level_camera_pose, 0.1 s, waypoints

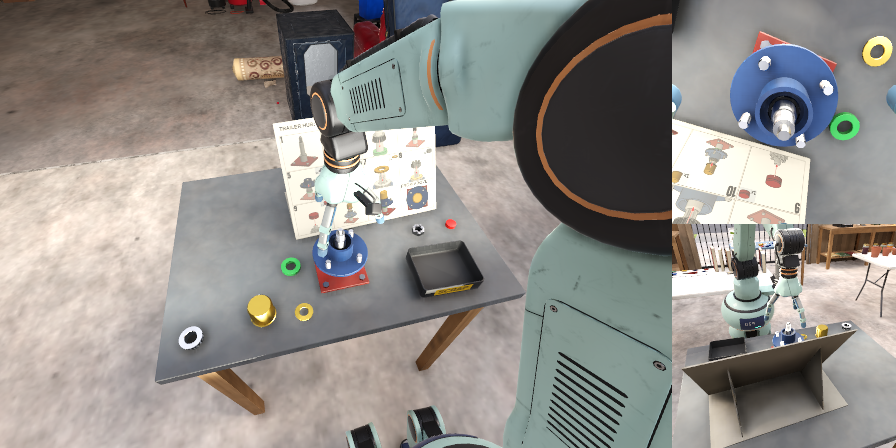R 10 465 395, 0 100 1, -100 0 -8, 142, tips 0 -82 146, 71 41 147, -71 41 146. Base. Camera 650, 0 77 64, 100 0 0
R502616349500600501400500492142t500500500i500500500m500500500 B500500500

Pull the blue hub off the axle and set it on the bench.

R502616349500600500400500492142t500503500i498499500m503499500
